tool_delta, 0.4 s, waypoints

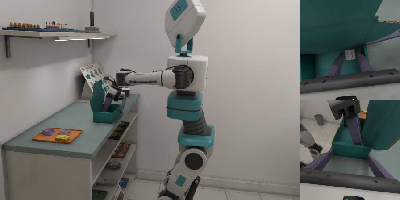R -239 527 1817, -9 56 -83, -99 0 11, 121. L -275 509 1762, -40 91 5, 13 0 99, 49. Base. Camera 547, 1 24 97, 100 -4 0

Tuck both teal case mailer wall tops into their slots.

R500500500500500500499 L509514442500485499500 B500500500
